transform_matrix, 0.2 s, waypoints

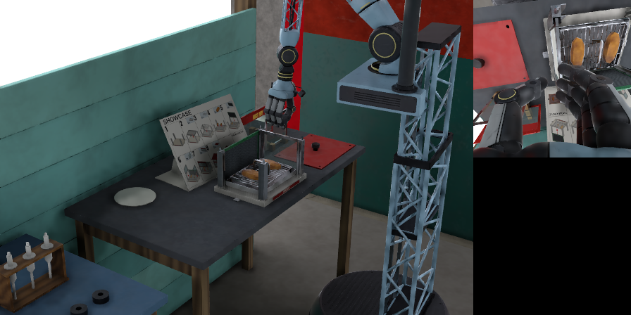R 479 46 216, 2 10 -99, 27 96 10, 16, tips 0 -21 175, 30 19 178, 0 19 178, -30 19 178. Base. Camera -717 2552 1275, 45 -80 -40, -87 -49 0
matrix: -0.962 0.273 0.023 0.479 0.274 0.956 0.101 0.046 0.005 0.103 -0.995 0.216; gripper: 0.016; thumb: 0.000 -0.021 0.175; index: 0.030 0.019 0.178; middle: 0.000 0.019 0.178; ring: -0.030 0.019 0.178
base: 0.000 0.000 0.000

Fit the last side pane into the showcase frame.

matrix: -0.858 0.511 0.049 0.502 0.513 0.853 0.091 0.005 0.005 0.103 -0.995 0.225; index: 0.030 0.018 0.178; middle: 0.000 0.019 0.177; ring: -0.030 0.019 0.177
